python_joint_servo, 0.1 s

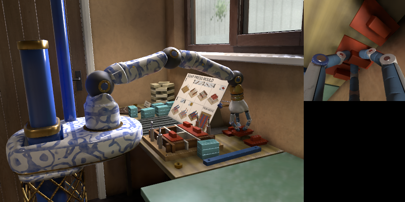R joints -10 70 -29 51 33 56 -21, 725 -23 42, 15 0 -99, 98 9 15, 20, tips 0 -18 146, 17 9 146, -15 9 146. Torso joints 543. Base. Camera -98 -1037 468, 33 92 -21, 94 -35 -4
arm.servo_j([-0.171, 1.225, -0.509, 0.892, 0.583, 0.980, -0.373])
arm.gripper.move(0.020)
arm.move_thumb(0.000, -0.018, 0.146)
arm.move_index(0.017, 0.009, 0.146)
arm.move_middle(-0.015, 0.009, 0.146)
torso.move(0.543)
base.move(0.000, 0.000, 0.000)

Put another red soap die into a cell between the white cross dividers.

arm.servo_j([-0.168, 1.116, -0.485, 1.000, 0.543, 0.993, -0.537])
arm.gripper.move(0.005)
arm.move_thumb(0.000, -0.009, 0.142)
arm.move_index(0.005, 0.003, 0.140)
arm.move_middle(-0.003, 0.002, 0.139)
